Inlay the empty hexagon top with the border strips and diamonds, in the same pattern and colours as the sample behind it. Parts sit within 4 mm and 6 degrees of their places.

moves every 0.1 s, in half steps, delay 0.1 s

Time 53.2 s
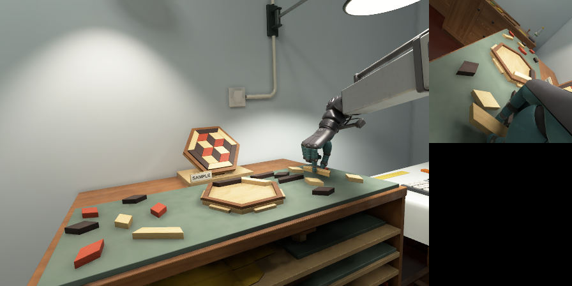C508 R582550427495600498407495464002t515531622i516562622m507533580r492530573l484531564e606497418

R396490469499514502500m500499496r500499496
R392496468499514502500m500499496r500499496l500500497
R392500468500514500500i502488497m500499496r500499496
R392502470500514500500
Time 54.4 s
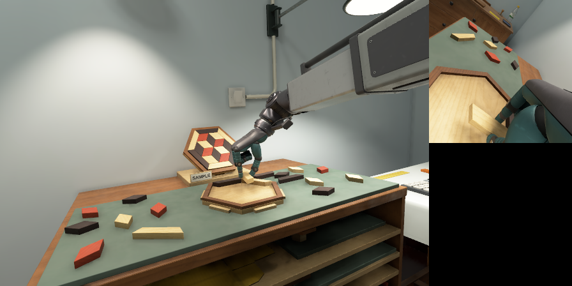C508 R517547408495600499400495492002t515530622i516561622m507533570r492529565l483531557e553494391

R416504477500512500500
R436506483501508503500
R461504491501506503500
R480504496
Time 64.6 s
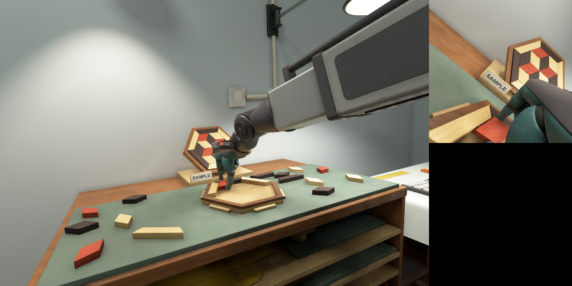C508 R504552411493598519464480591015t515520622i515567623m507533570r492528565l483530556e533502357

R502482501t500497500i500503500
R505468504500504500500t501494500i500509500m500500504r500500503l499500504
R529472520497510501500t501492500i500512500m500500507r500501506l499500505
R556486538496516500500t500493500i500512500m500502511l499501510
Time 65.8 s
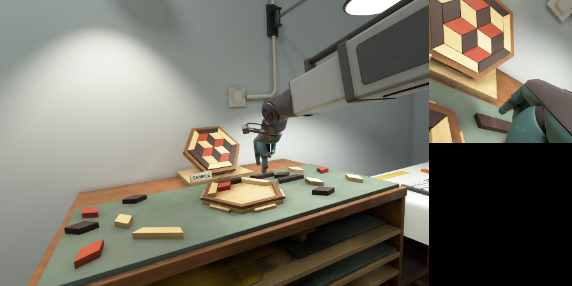C508 R537547430499599513496487599031t515513622i515582623m506535585r491531577l482532568e551495375

R593500559496528499500l500500502
R592502561496530500500
R588504559494530500500
R584506555494528500500
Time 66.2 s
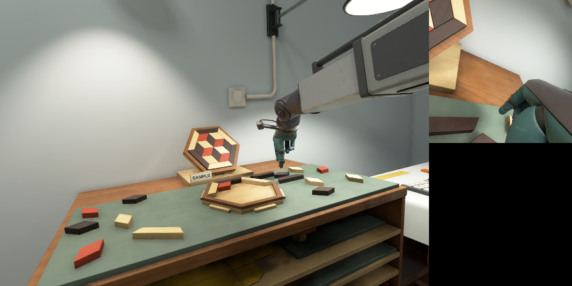C508 R559547444501600509520491598031t515513622i515582623m506536587r491532578l482532570e561494388

R566516544496524499500
R548524532498520499500
R527522519498514499500
R513516510498508499500
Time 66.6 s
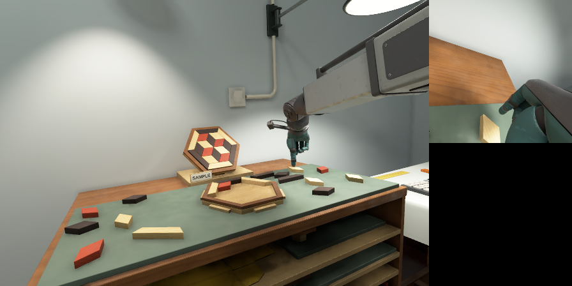C508 R572549452502600505535494594031t515513622i515582623m506536587r491532578l482532570e569496399

hold
hold
hold
hold
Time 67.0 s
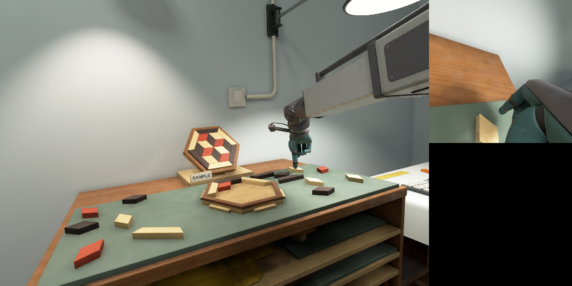C508 R575552454502600504540495592031t515513622i515582623m506536587r491532578l482532570e569498401

hold
R497500501
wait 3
R500516500500502500500t500503500i500499500
R499530497t500506500i500496500
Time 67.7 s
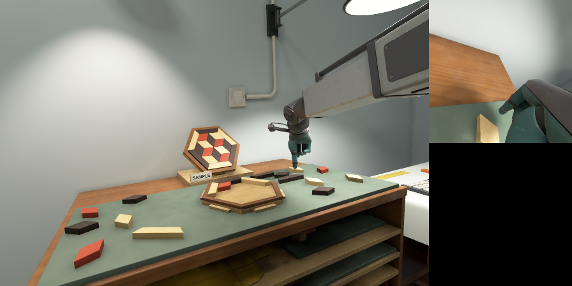C508 R575552454502600504540495592031t515513622i515582623m506536587r491532578l482532570e569498401

R498530499500502500500t500509500i500492500
R500518500t500509500i500490500
R500510500t500507500i500491500
Ri500493500
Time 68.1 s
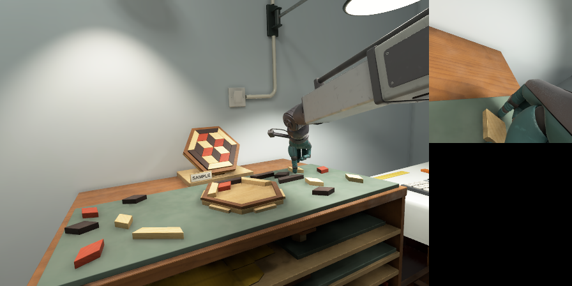C508 R575557454502600504541495591021t515520622i516575623m506536587r491532578l482532570e569502401

Rt500505500i500493499
Rt500507500
Rt500501500
R501504503t500506498i500493499m500499498r500499498l501500499
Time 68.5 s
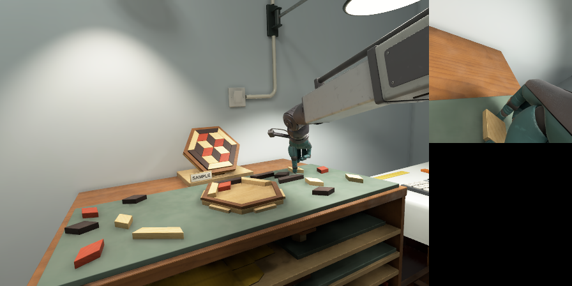C508 R575557454502600504541496591015t515522622i515568623m506536587r491532578l482532570e569502401

R501496503t500510497i501488498m500498496r500499496l501499496
R499484502503496499500t501513497i502487498l502499496
R493464495503488499500m500498496r500499496l502499496
R482450486503482497500m501498496r500499496l502500496
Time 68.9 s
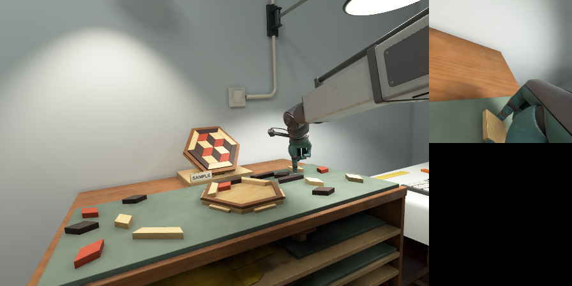C508 R575556454502600504541495591014t515522622i515567623m506535584r491531576l482531568e569501401

R453458466505474498500m501498496r500499496l501500496
R424476448507468499500t501512497m501499496r500499496l501499496
R409490436506466500500m500499496r500499496l501499496
R408498433506466500500m500499496r500499496
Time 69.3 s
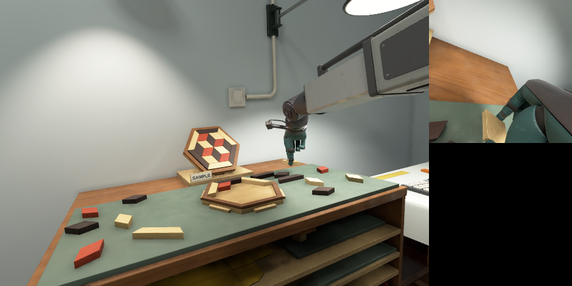C508 R566547447502600509523491597012t515522622i516566623m507533579r492530572l483531562e565495392

R408500435506466500500m500499496r500499496l500500498
R406502434504466500500m500499496r500499496
R408502435504466501500
R408502435506466502500m500500497r500500496l500501499
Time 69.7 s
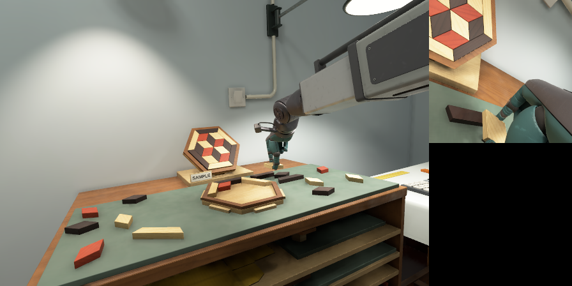C508 R546547434501599514499486599012t515522622i516566623m507532574r492528568l483530559e556495376

R409502436506466502500
R414502440506468502500
R428504450505470504500m500501498r500500497
R445506461503476503500
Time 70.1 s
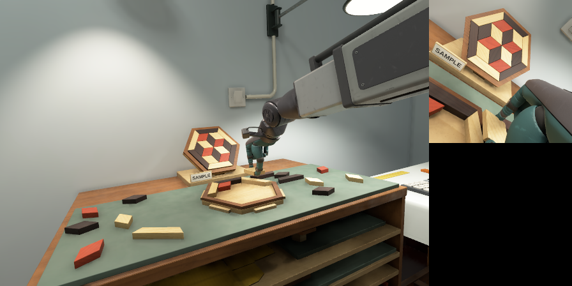C508 R527547420496598518475482595012t515522622i516566623m507532572r492528565l483531557e548496364

R466506478501484503500
R480506490499490502500
R493504497499494502500
hold
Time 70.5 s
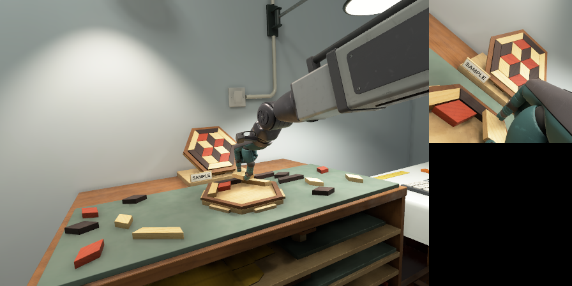C508 R519548414493598519464480591012t515522622i516566623m507533570r492528564l483531557e545498359

hold
hold
hold
R500508500499502502500
R500516500
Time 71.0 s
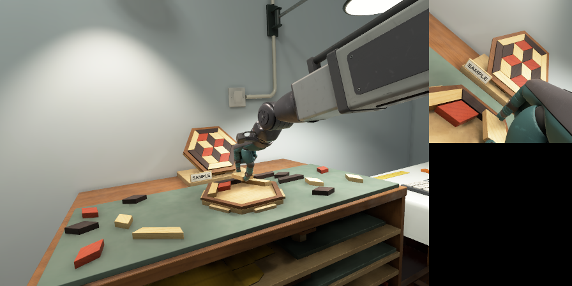C508 R518548414492598519463479590012t515522622i516566623m507533570r492528564l483531557e546498359

R500520500
R499518502
R498512506
R496506509
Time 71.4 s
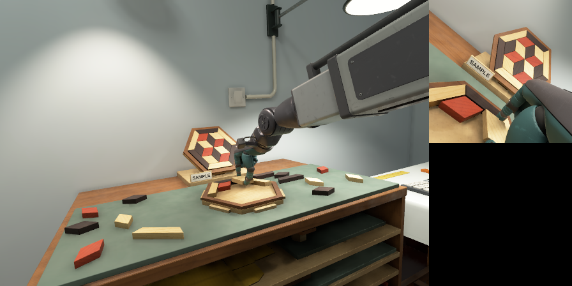C508 R518551414491598519464479591012t515522622i516566623m507533570r492528564l483531557e546501359

R497502512
R497500512
hold
R499500504
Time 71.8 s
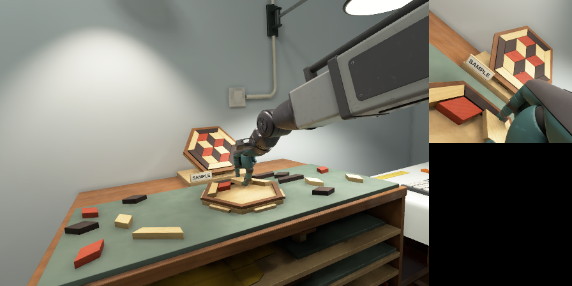C508 R518552416491598519464479591012t515522622i516566623m507533570r492528564l483531557e545502361

hold
hold
R500500500t501506499i500494499r500500499
Rt500501500i500501500r500500499l499500500
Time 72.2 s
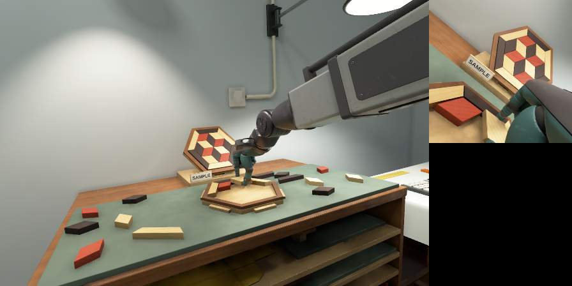C508 R518552416491598519464479591012t515522622i516566623m507533570r492528564l483531557e545502361

R498500499t500499500r499500500l500500499
Rr499500500l501500500
Rt500499500i500501500r500500501l501500500
R501498503t500499500r501500500
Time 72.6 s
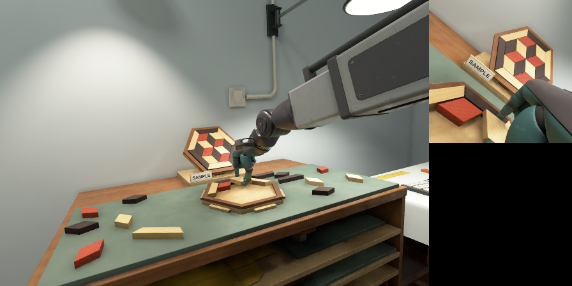C508 R517552416491598519464479591015t515520622i516568623m507533570r492528564l482531556e545502361

R502484501t500495500i500505500m500500501r501500500l500500501
R496468500498498499500t500492500i500511500m500502505r500500503l500500506
R467472496498494499500t500490500i500513500m499502510r499502509l500499507
R436486492496488499500t500494500m500501506l500501507
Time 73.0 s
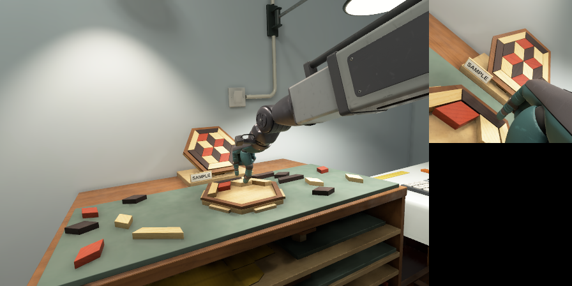C508 R518550416491598519463479591019t515518622i516571623m507533571r493528565l483531557e545499361

R412496489496484499500t500498500m499502511r499501505l500501504
R400498486494480498500t500502500m500502507r500502505l500502507
R396500484494478498500m500502507r500501503l500501506
R396500486494478498500i499500500m500501503r500501503l500501506
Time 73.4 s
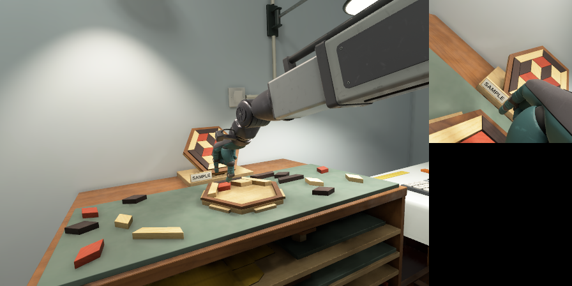C508 R503547414491598516455482587032t515511622i516582623m506535581r491530574l482531564e533496362

R396500486496480499500r500500502l500501502
R396498486496480499500m500500501l500501502
R396500484494478498500
R395500484494478498500
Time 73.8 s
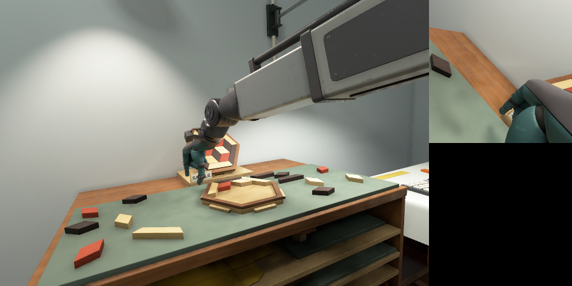C508 R478547410492599511440487579031t515513622i515582623m506536586r492531578l482532570e516495365

R396500484497478497500
R396500486497478497500
R398502485494478498500
R405506486494480498500
